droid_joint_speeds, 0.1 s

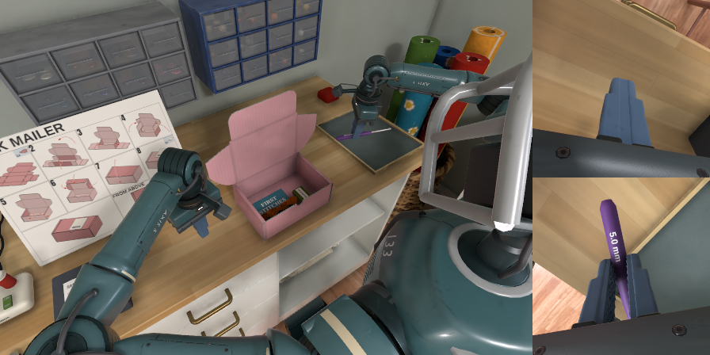R joints 105 53 -97 96 -82 91 -12, 491 -274 133, 6 3 -100, 81 -58 3, 12. L joints 112 59 -101 109 -77 94 -119, 422 273 141, -1 1 -100, -20 98 1, 0. Torso joints 426. Base. Camera 29 325 706, 59 -34 -73, -54 -84 -4

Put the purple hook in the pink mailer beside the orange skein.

[-0.02, -0.55, 0.10, 0.14, 0.21, -0.06, -0.03, 0.92, -0.01, 0.00, -0.01, 0.00, -0.01, -0.01, 0.00, 1.00, 0.006, 0.000, 0.000, 0.00]
